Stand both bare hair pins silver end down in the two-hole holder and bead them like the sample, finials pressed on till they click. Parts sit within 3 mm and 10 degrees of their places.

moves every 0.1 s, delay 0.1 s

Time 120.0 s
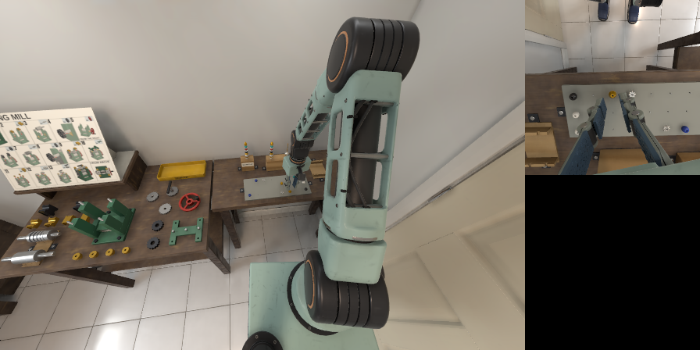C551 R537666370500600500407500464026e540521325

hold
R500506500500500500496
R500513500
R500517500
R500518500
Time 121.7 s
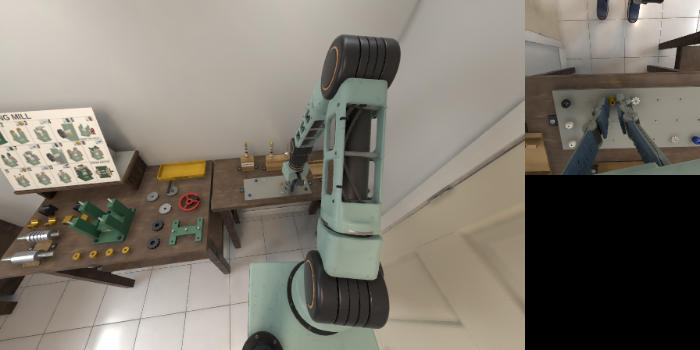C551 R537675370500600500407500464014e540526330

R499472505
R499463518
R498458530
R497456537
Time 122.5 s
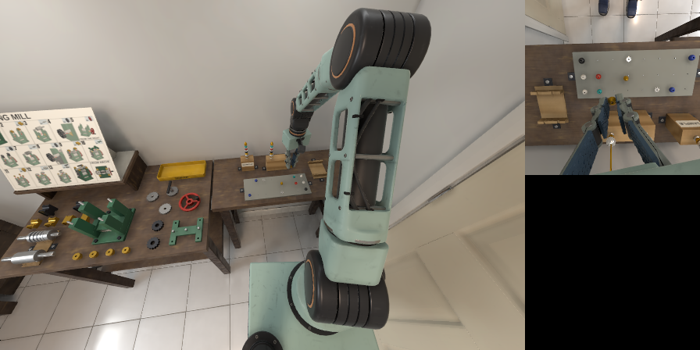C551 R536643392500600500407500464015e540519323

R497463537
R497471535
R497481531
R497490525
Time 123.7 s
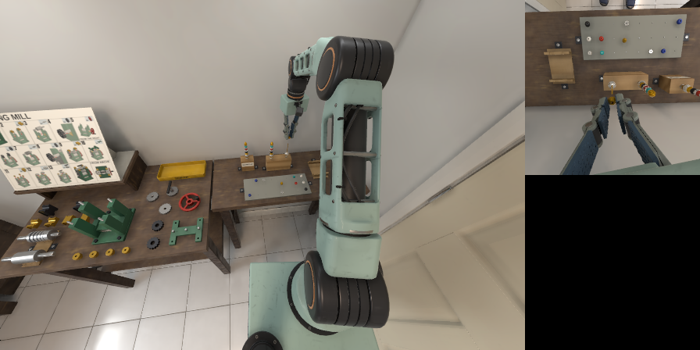C551 R534627414500600500407500464014e539528331

R500513498
R500516498
R500516499
R500517499
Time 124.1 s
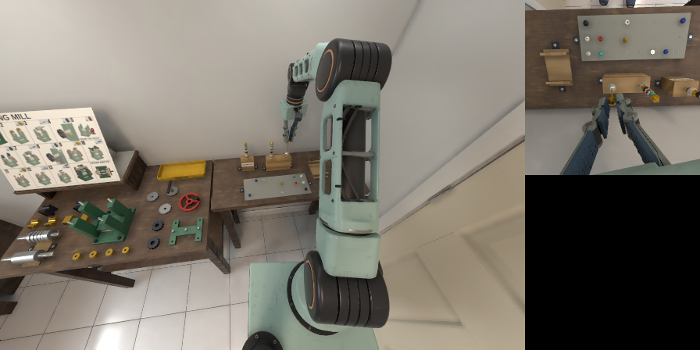C551 R534633413500600500407500464014e539529332

R500524500
R500531500
R500531500
R500525500
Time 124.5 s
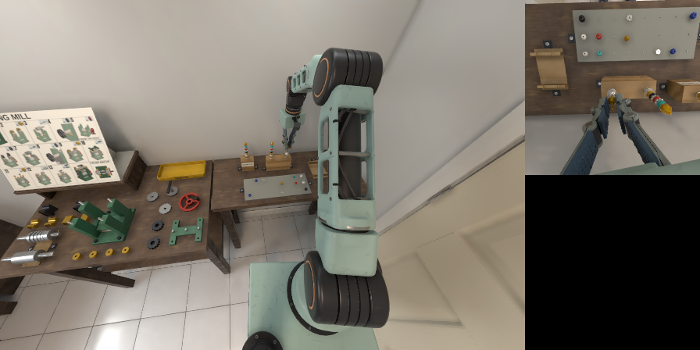C552 R534644413500600500407500464014e539534336

R500515500
R501507500500500499510
R499503500500500500511
R500502500500500500500
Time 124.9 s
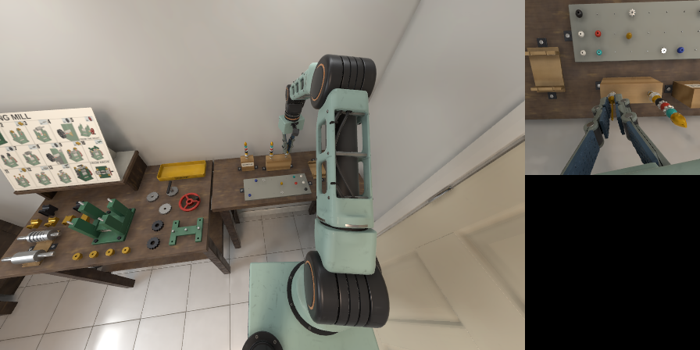C551 R534649413500600500407500464019e539536337

hold
hold
hold
hold
R502500494
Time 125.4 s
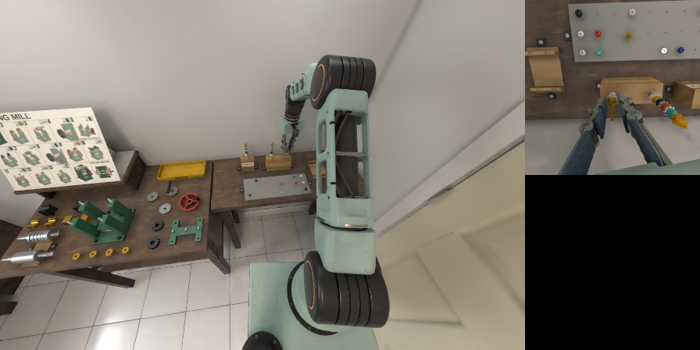C551 R534649413500600500407500464022e538535337

R505500487500500500504
R511500475
R517503464
R523512457
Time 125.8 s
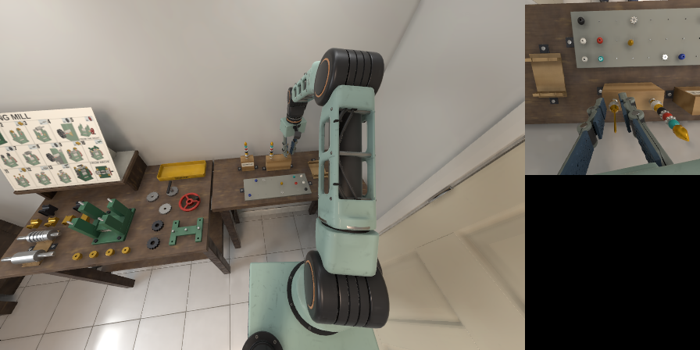C552 R537649405500600500407500464026e541528331

R526520456
R526524458
R526524459
R523522463
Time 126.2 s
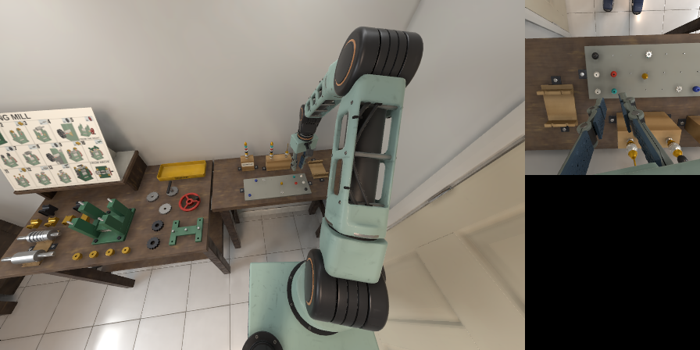C551 R548658387500600501407500465026e547523326

R520519468
R515514477
R510509484
R505505491
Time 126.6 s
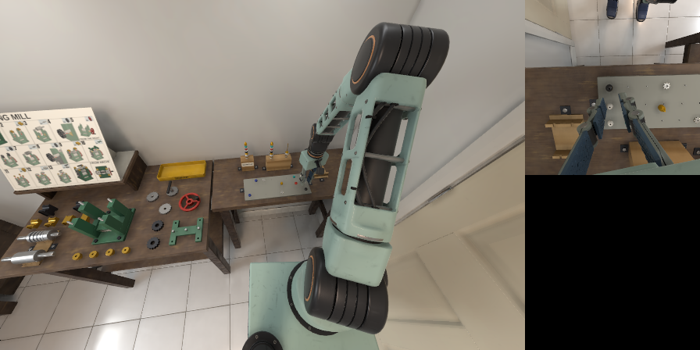C551 R556665374500600501407500465026e551523325

R503502496
hold
hold
hold
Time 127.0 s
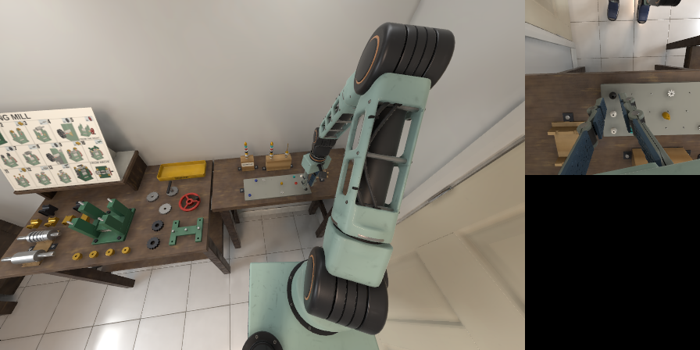C551 R557666372500600500406500465026e552523325

R500506500500500500496
R500512500
R499516500
R499516500
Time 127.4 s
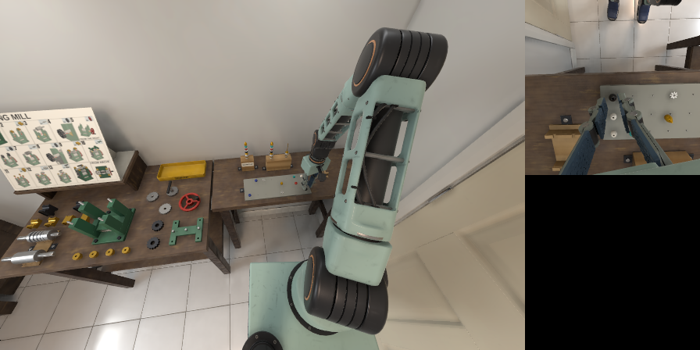C551 R557670372500600500406500465022e552525327

R500513500
R501509500
R500505500
R500502500
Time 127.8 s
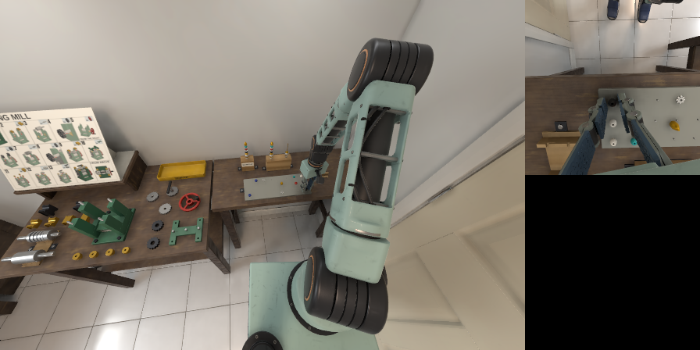C551 R557675372500600500406500465022e552528330

hold
R500501500500500500488
hold
hold
hold
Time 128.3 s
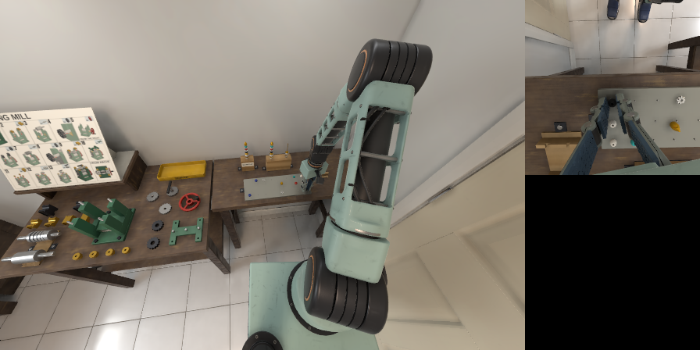C551 R557675372500600500407500465015e552528330

hold
hold
R500496500
R500491501
R498480503
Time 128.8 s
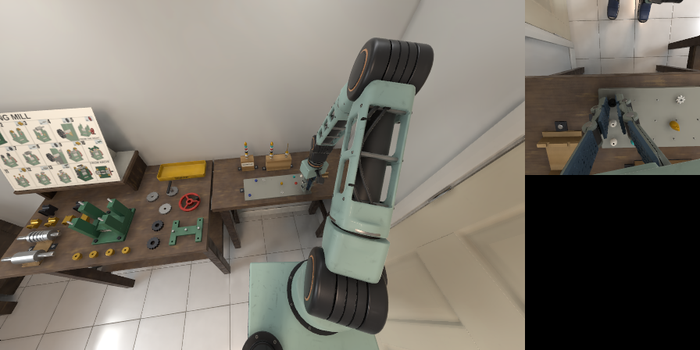C551 R557673372500600500407500465014e552527329

R495470508
R487463518
R480460529
R476460534
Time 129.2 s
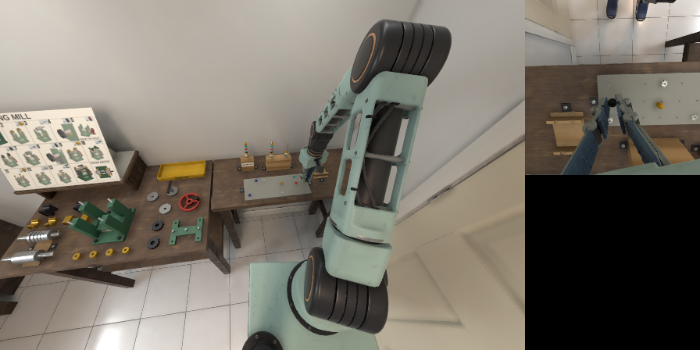C551 R552658380500600500406500465014e548521324

R476459535
R476459534
R476460534
R477461534
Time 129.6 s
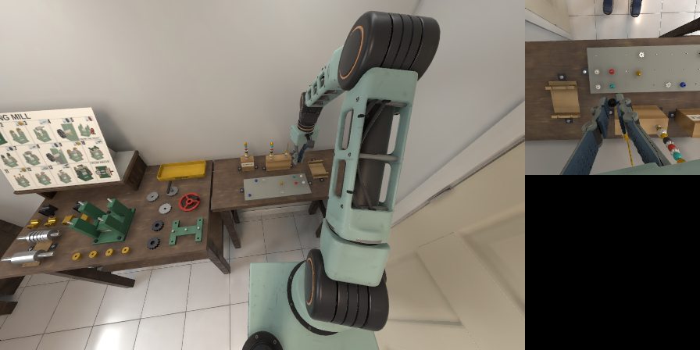C551 R542640395500600500407500465014e542520323

R479463534
R484473532
R489482530
R494490524
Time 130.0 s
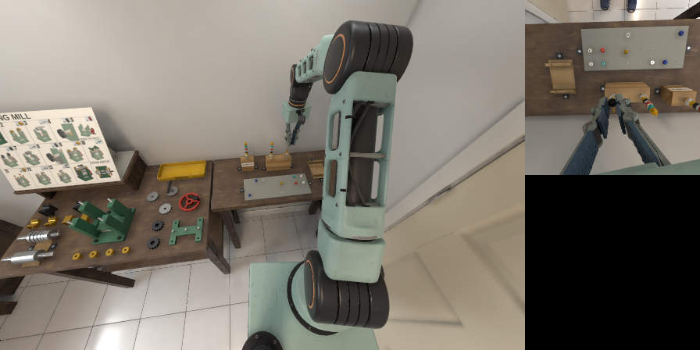C551 R534628409500600500407500464014e539524328

R497495517
R499498510
R500500505
R500500502
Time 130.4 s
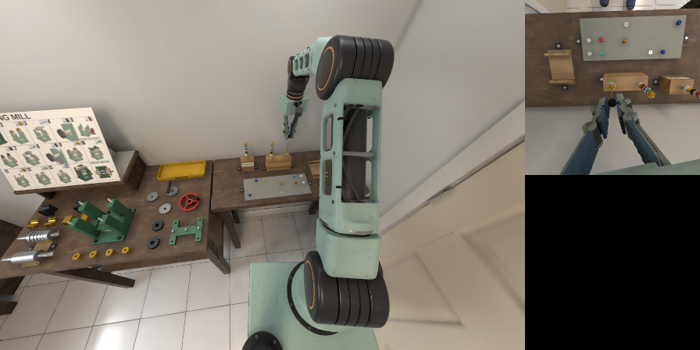C551 R534626414500600500407500464014e538527331

hold
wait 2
R500504499
R501508498
R501513497
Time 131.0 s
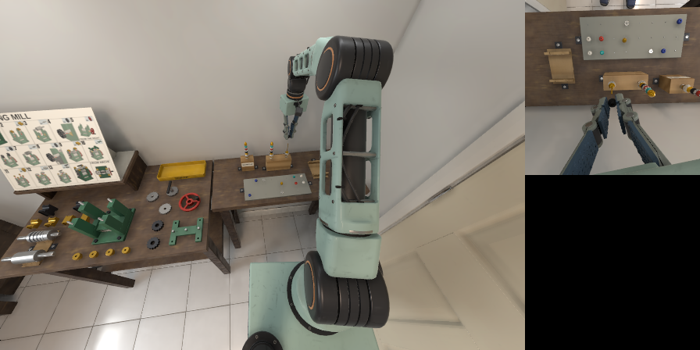C551 R534627414500600500407500464014e538528331

R501515498
R501514499
R500513499
R500520500
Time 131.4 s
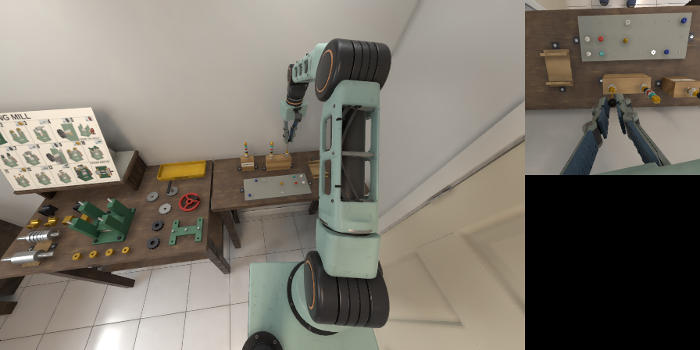C551 R534633413500600500407500464014e539529332

R500528500
R500529500
R500524500
R500514500
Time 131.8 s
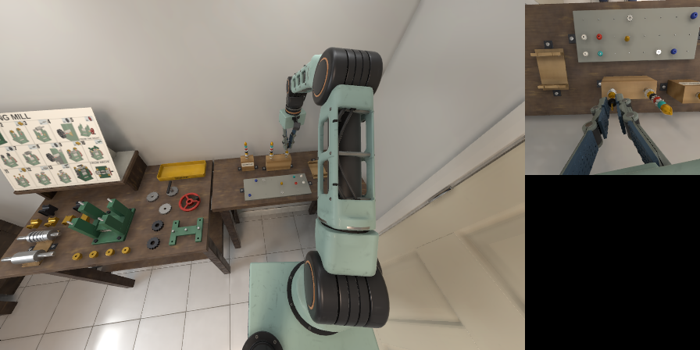C551 R534644413500600500407500464014e538534336

R500507500500500500510
R500502500500500500508
hold
R500500500
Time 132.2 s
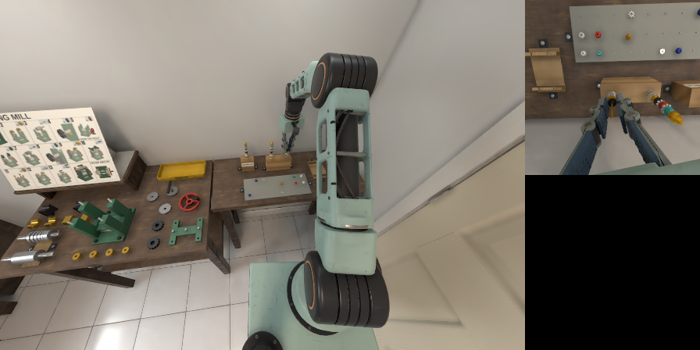C551 R534647413500600500407500465022e538535336

hold
hold
R502499494
R505499487500500500505
R507501474
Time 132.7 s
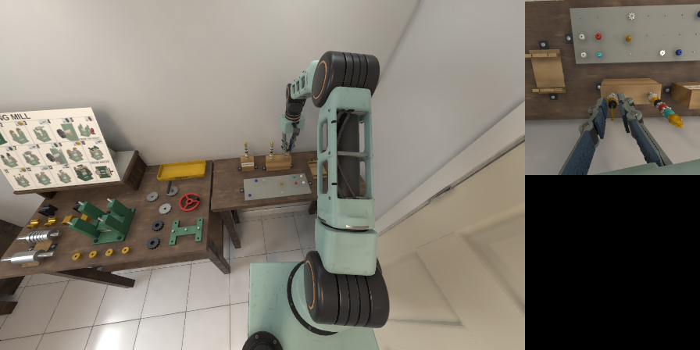C551 R535647410500600500407500464025e539532335

R507505461
R499514453
R490523452
R485528452
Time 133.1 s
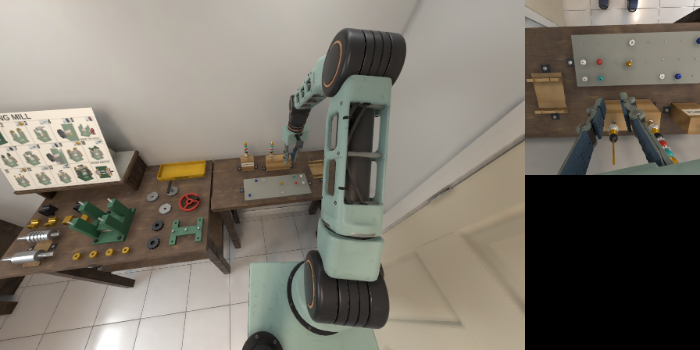C551 R534653392500600501406500465027e539523327

R485526455
R487524458
R489520466
R492515475
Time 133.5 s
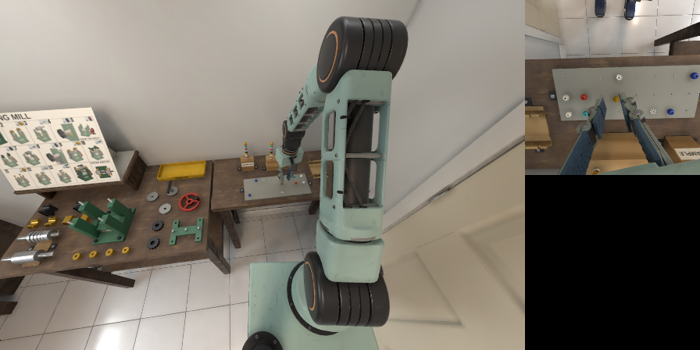C551 R529663374500600501406500465027e535521325

R494510482
R497506489
R498503495
hold
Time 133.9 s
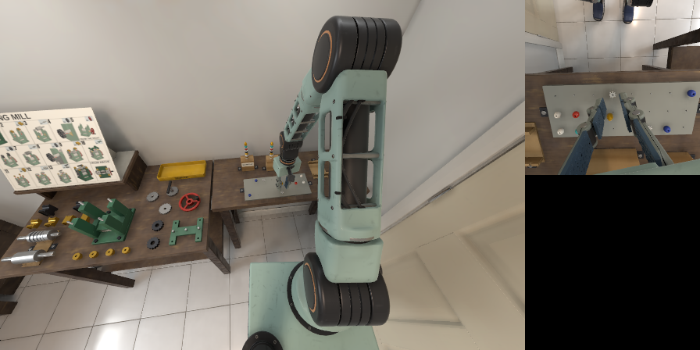C551 R527666369500600500406500465027e534521325

hold
hold
R500505500500500500496
R500511500
R501516501
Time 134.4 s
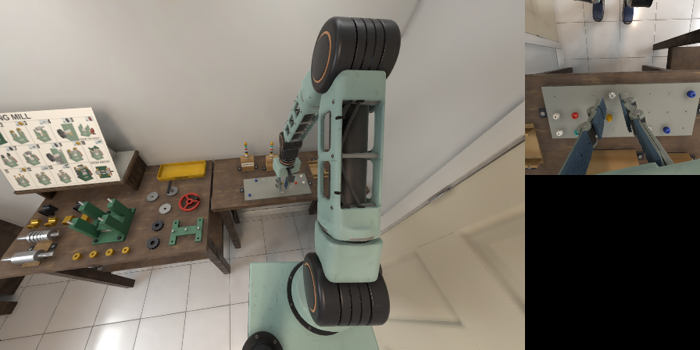C551 R527668369500600500406500465023e534522326

R501517501
R500514500
R500509500
R500504500
